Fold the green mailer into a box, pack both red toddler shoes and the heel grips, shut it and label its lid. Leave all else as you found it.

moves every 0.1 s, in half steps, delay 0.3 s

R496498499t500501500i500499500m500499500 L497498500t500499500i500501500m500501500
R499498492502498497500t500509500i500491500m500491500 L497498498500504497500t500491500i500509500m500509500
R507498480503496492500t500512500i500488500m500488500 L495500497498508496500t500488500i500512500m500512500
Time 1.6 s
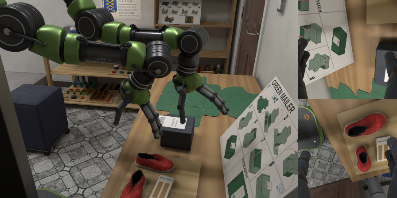C526 R488601422500600500589500455126t500425646i512573647m488573647e419523410 L540597432543588478422548540126t500575645i512426647m488426647e452534476

R517502458506494482500t500511500i500489500m500489500 L491502491496518492500t500489500i500511500m500511500
R529508435509490470500t500510499i500490499m500490499 L488504486494528488500t500489500i500511500m500511500
R538514416512484459500t500511500i500489500m500489500 L486506482494536484500t500489500i500511500m500511500
R538516402511480454500t500511500i500489500m500489500 L487506481492542480500t500489500i500511500m500511500
R538512395509478453500t500512500i500488500m500488500 L485510480492544480500t500489500i500511500m500511500
R533510391505476452500t500511500i500489500m500489500 L485510480491546479500t500489500i500511500m500511500
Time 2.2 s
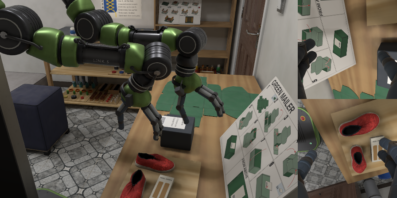C526 R491602416509600504590493458100t500440646i512558647m488558647e416527406 L539598431544586472428552546101t500560646i512442647m488442647e449537478

R526506388502474452500t500503500i500498500m500498500 L487510481490546480500t500497500i500502500m500502500
R520506386499474453500t500516498i500488499m500488499 L487508481490546480500t500485498i500512499m500512499
R512502383495472455500t500502500i500498500m500498500 L487510481490546480500t500499500i500501500m500501500
R505500383492470455500t500516498i500487499m500487499 L487510481491546479500t500485498i500512499m500512499
R495498383487470456500t500496500i500501500m500501500 L488510479491546479500t500502500i500499500m500499500
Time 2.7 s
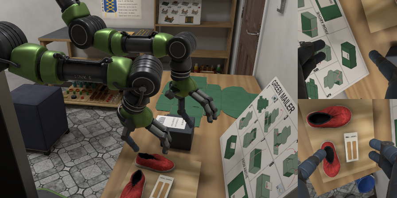C526 R499605396538592512590467471074t500454646i512545647m488545647e408534396 L537600427543578455451563560074t500546646i512455647m488455647e443542481

R489496384483468458500 L488508479491546479500t500502500
R478494386481468462500t500493501 L486510478491544479500
R472494387477468464500 L488508479491544479500i500498500m500498500
R464494388474468467500 L488510479492544480500
R457496391470466469500 L488510482491544481500
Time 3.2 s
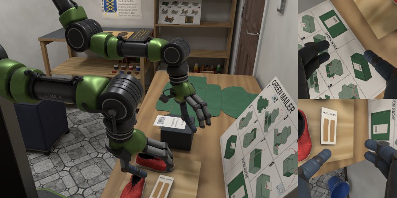C526 R500605374559579517581441491062t500460645i512539646m488539646e398541389 L535602422537569438479571567063t500540645i512460646m488460646e440545484

R451496394468466472500 L489508485493540483500
R445496397466466476500 L491506489493532485500
R446498410470472481500 L494502491495522489500
R452502429473478486500
R468502452483484490500 L497500498
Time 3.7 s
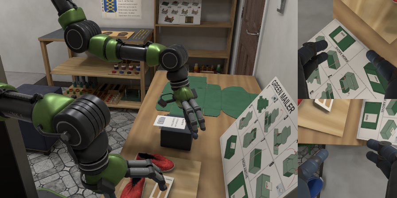C526 R494604353571568519566427519065t500458646i512540646m488540646e388546385 L533603418525561425507576565065t500542645i512459646m488459646e439546485

R480502473
R491500489
hold
hold
hold
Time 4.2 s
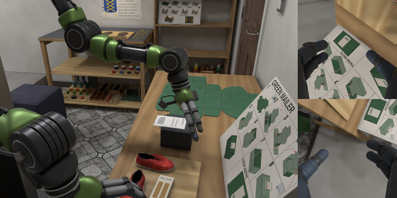C526 R487604342573565520556426537065t500458646i512540646m488540646e383548383 L532604417522559423515576563065t500542645i512459646m488459646e439546485

hold
hold
R496496502 L496496502
hold
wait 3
L497498500 B500502501
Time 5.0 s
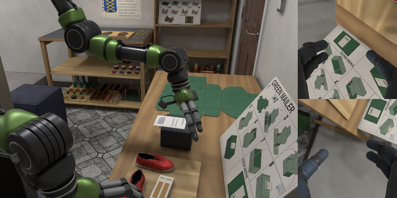C526 R487604342574565520556426537065t500458646i512540646m488540646e382548383 L532604417522559423515576563065t500542645i512459646m488459646e439546485

R499498502 B500508503
B501517506
B502526508
B502534511
B502542514
B502549517
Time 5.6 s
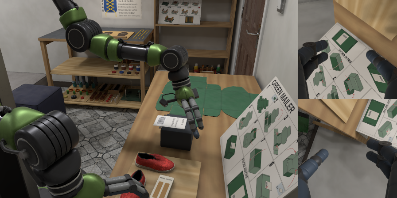C526 R492604350573565521555425538065t500458646i512540646m488540646e386548389 L536603426523560423514576563065t500542645i512459646m488459646e441546492

B502555519
B502560520
B503565522
B503569523
B503571525
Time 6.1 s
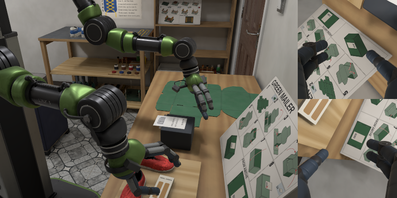C526 R510604380572565525553426541065t500458646i512540646m488540646e403548414 L550604458528559425510576564065t500542645i512459646m488459646e452546519

B502573525
B502574525
B503573524
B503571524
B503568524
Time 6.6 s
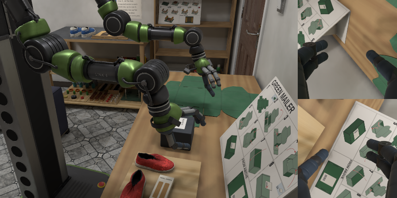C526 R534604426569565531549426546065t500458646i512540646m488540646e424548451 L567604508534559427504576564065t500542645i512459646m488459646e464546560

B502565523
B502560521
B502555518
B503548516
B502541514
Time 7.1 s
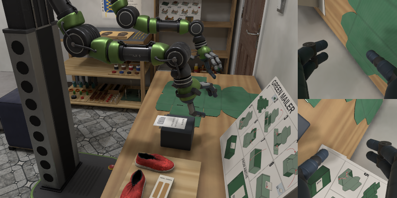C526 R553604472567565537545426550065t500458646i512540646m488540646e441548487 L579604556540559430499577564065t500542645i512459646m488459646e472546599

B502533512
B501525509
B501517506
B500508502
hold
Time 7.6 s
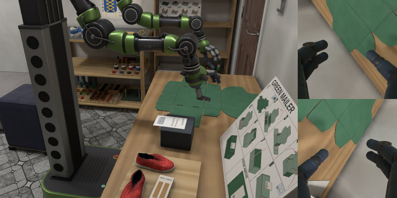C526 R562604499565565540543426552065t500458646i512540646m488540646e450548508 L584604584543559432496577564065t500542645i512459646m488459646e475546622

hold
hold
hold
hold
hold
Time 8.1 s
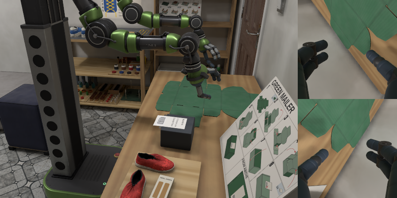C526 R563604501565565540542426552065t500458646i512540646m488540646e450548511 L584604586543559432496576564065t500542645i512459646m488459646e475546624

R498506501e504506499 L498506501e504504499
R497520500e504520499 L497520500e504520499
R497542500e504538499 L496540498e504536499
R497558500e504548499 L497558500e504548499
R498566501e504554499 L497566500e507552499
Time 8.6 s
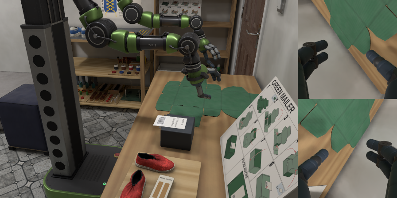C526 R563605501565565540542426552065t500458646i512540646m488540646e451549511 L584605586543559432496576564065t500542645i512459646m488459646e475547624

R498562501e504556499 L498564501e507554499
R498552501e504556499 L498552501e504556499
R497536500e504548499 L498534501e503548500
hold
R497506500
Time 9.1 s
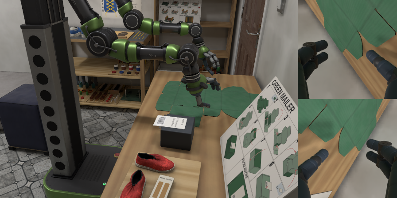C526 R563616501565565540542426552065t500458646i512540646m488540646e451559511 L584616586543559432496576564065t500542645i512459646m488459646e475557624

hold
hold
L497500500
E490500
E468500
E435500
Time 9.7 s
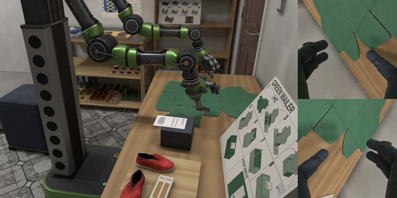C526 R563619501565565540542426552065t500458646i512540646m488540646e451563511 L584618586543559432496576564065t500542645i512459646m488459646e475561624

E401501
E373501
E353501
E345501
E349501
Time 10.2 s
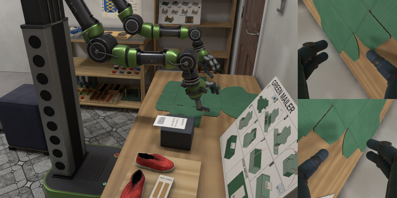C526 R563619501565565540542426552065t500458646i512540646m488540646e451563511 L584619586543559432496576564065t500542645i512459646m488459646e475561624

E365501
E391501
E425501
hold
hold
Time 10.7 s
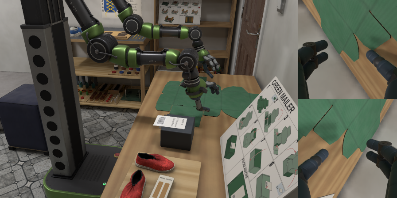C526 R563619501565565540542426552065t500458646i512540646m488540646e451563511 L584619586543559432496576564065t500542645i512459646m488459646e475561624

hold
hold
hold
hold
hold
R498500501 L499500503
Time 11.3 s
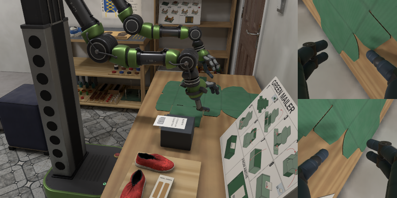C526 R563619501565565540542426552065t500458646i512540646m488540646e451563511 L584619586543559432496576564065t500542645i512459646m488459646e475561624

R499504503 L497504503
R497508505 L497510505
R498512507 L497512505
R498514507 L498514507
R498514507 L498512507
R498514507 L496514508
R500512506 L496514508
R500512506 L496514508501498502500
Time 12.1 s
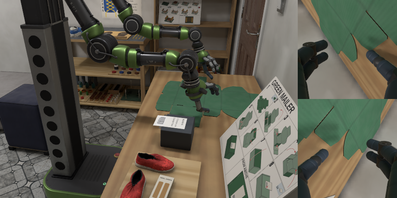C526 R563621502565565540542426552065t500458646i512540646m488540646e451563511 L584621587543559432496576564065t500542645i512459646m488459646e475561625

R500512506 L498512507
R498514507 L498512507
R499514509 L498514507
R499514509 L498514507
R498512507 L497514505
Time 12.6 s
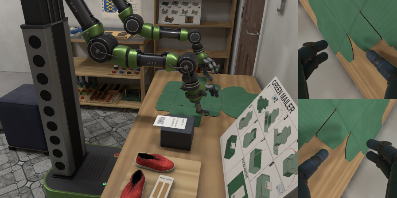C526 R563624503565565540542426552065t500458646i512540646m488540646e451563511 L584623588543560433495576564065t500542645i512459646m488459646e476561625

R497514505 L497514505
R499514503 L497514503
R498514501 L496514501
R500514500 L498514501
R498514501 L498514501
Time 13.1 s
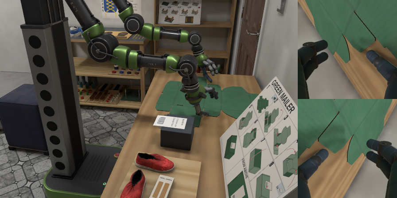C526 R563627504565565540542426552065t500458646i512540646m488540646e451563512 L584627589543560433495576564065t500542645i512459646m488459646e476560625

R498498501 L498498501
Rt500497500
Rt500496500 Lt500504501
Rt500496500
Rt500496500 Lt500504500
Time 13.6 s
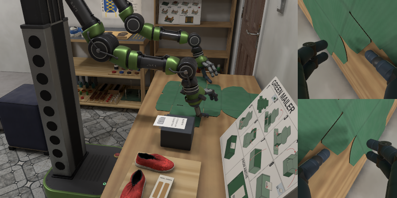C526 R563628504565565540542426552062t500461645i512540646m488540646e452563511 L584628589544560433495576565063t500539645i512459646m488459646e477560625

Lt500504500
hold
R495500504498498501500t500497500 L492500502
R490500509498496501500 L487500506501498504500
R485500520499494503500 L473500515501496508500t500504500
R480500528501492502500 L461500523502492512500
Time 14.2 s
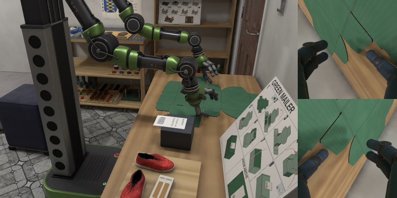C526 R563628504565565540542426552065t500458645i512540646m488540646e452563511 L584628589543560433495576564065t500541646i512459646m488459646e477560625

R478502535501492504500 L451500531502490514500
R474502538501490504500 L446502534503490516500
R476502535 L451502531502492514500
R478502530501492502500 L459504524500494513500
R485504524 L471504516
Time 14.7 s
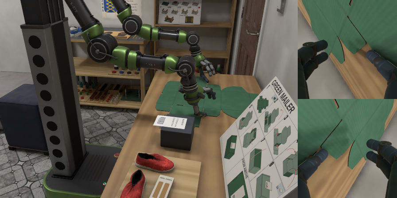C526 R560628509562566543541427554066t500457645i512540646m488540646e449564513 L578628593542564436487575565066t500542645i512459646m488459646e471563627

R490504516
R495504510503498501500t500499501 L490504503499498504500
Rt500500501
hold
hold
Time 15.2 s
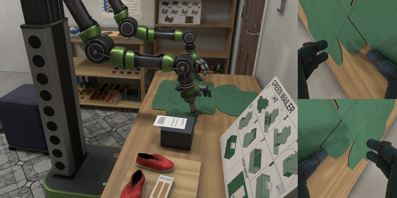C526 R558628512560567544540427556067t500456645i512540646m488540646e447565514 L573628597541566437482574565066t500543645i512459646m488459646e468565628

Lt500502500
Rt500501500 B495500500
B483500500
Lt500503501 B467500500
B453500499
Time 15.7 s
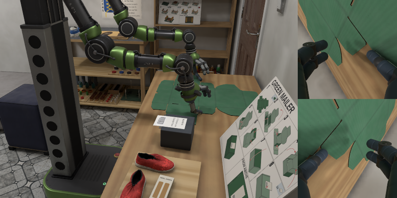C526 R557628512559567544540428556066t500457646i512540646m488540646e447565514 L573628597541567438481573565066t500542645i512459646m488459646e468565628

Rt500497501 B443500499
B439500499
Lt500504500 B441500499
Rt500499500 B448500499
Lt500502500 B459500500
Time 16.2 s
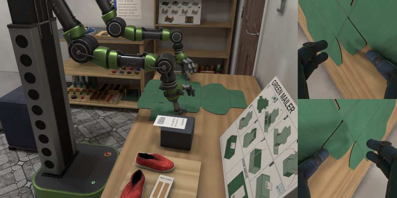C526 R533628517559567545540427556065t500458646i512540646m488540646e423566519 L548627601541567438481573566066t500543646i512459646m488459646e444565632

B473500500
Lt500502500
hold
L502504499500500500500
hold
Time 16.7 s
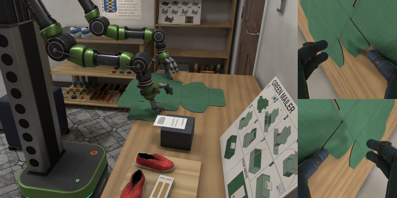C526 R515628520560566545540427555065t500458646i512540646m488540646e406565522 L530627604541566437481574565066t500543646i512459646m488459646e427565635

hold
Rt500496500
Rt500495499 Lt500505500
hold
hold
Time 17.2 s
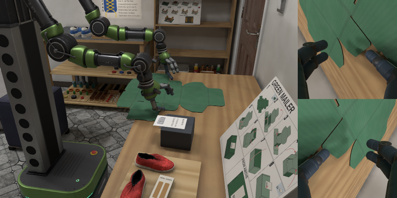C526 R516628520559567545540427555063t500460646i512540646m488540646e406565522 L531628604541566437481573565064t500541646i512459646m488459646e426565635

R504496499t500496500 L500488500t500497500i500505500m500505500
R509492497 L499476498t500488500i500512500m500512500
R516488492499494496500t500495501 L486464490502504499500i500512500m500512500
R518488490497488492500 L468458479506510498500t500488500i500512500m500512500
R512492485496478487500t500499501 L436470464512518498500t500492500i500508500m500508500
R504496482496468482500t500502500 L405484449516524497500t500491498i500507499m500507499
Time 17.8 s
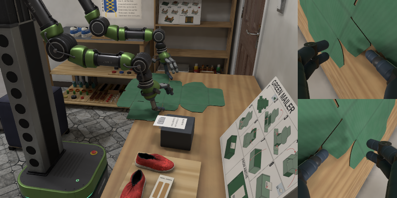C526 R517628520559567545540427555066t500457645i512540646m488540646e407565521 L531626604541566437481573565052t500535646i512465647m488465647e426565635

R498498480496462480500t500503500 L383498438518530496500t500497500i500503500m500503500
R495500478495458478500t500503500 L371504433520532498500t500494498i500505499m500505499
R493504479492458477500 L366508433522534497500t500483494i500513496m500513496
R494504481492460477500 L366510431522534497500t500498500i500502500m500502500
R497504491494466481500 L366510431522534497500t500490497i500508498m500508498
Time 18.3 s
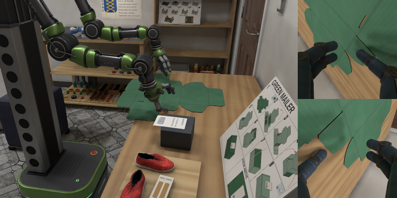C526 R519627517557562554523425562067t500456646i512540646m488540646e408564519 L517623596534571438491568573030t500523645i512476646m488476646e413570633

R498502501495472485500 L366510431520534498500t500509504i500495503m500495503
R499500511496482489500 L366512433520534498500i500496502m500496502
R501500516 L371514435518534498500i500495502m500495502
R501498515 L392524447516528497500
R499498511500498500500 L415532460512522498500
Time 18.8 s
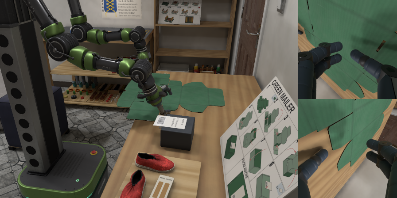C526 R518627515550558565497427568066t500458646i512540646m488540646e409563516 L489625581521580444511555583020t500518645i512481646m488481646e396573634

L448540475
L473544488
L488542496
L494540500
L496532501
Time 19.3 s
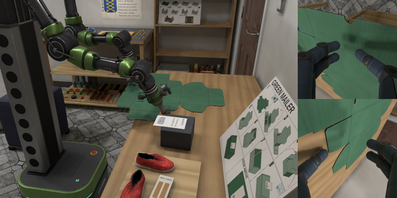C526 R518627517549557565495427568066t500458646i512540646m488540646e409563517 L474630574515584448523548585025t500522646i512479647m488479647e390574636

R499498503 L496524501
R502498518 L498514501t500501500
R506498536
R509498552
R508498556
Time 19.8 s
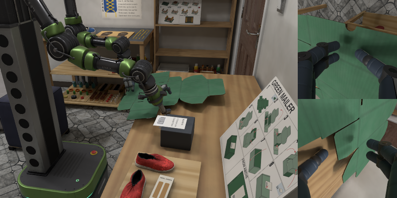C526 R518627517549557566495427568066t500458646i512540646m488540646e409563517 L473637573514584448524548585025t500522646i512479647m488479647e390574636

R506498544 L498494501
L498484501t500502500
L503472501500502500500
R497500505 L511462501501502502500
L535458497501506504500
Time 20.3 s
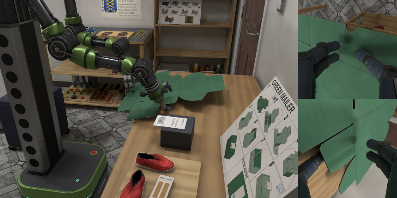C526 R520627525549558565495427568066t500458646i512540646m488540646e409563520 L473637573514584448523548585025t500522645i512479647m488479647e390574636

L563460494503510508500t500499500
R498498501 L596468490503514509500t500499500
L618476488504518513500
L632478486504520513500
Rt500501499 L639480486505520515500
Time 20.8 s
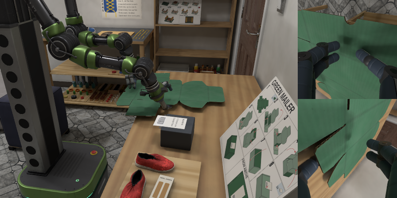C526 R520628526549557566495427568066t500458646i512540646m488540646e409563520 L478631573511585448525548584026t500523645i512479647m488479647e397573632

L631486488504520513500
L618494488504518511500
L589512494503514509500
L556524496
L527532499
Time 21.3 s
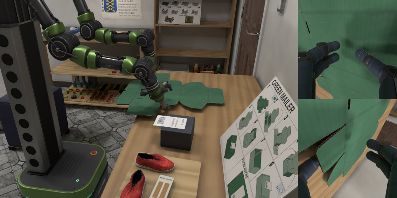C526 R520628526549557566495427568065t500458645i512540646m488540646e409563520 L503628570496587450531548582026t500522645i512479647m488479647e424564620

L507532502
Rt500500501 L498526501
L496520501t500502501
L494516500t500504502
Lt500506503
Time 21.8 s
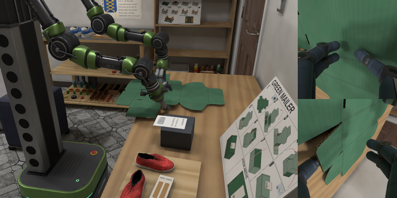C526 R520628526549557566495427568065t500458645i512540646m488540646e409564520 L512632569490587452534549581023t500520644i512479647m488479647e434558617

Lt500508503
Lt500510503
Rt500502500 L492512496t500511504
Lt500513504
Lt500514504
Lt500515504
Lt500516505
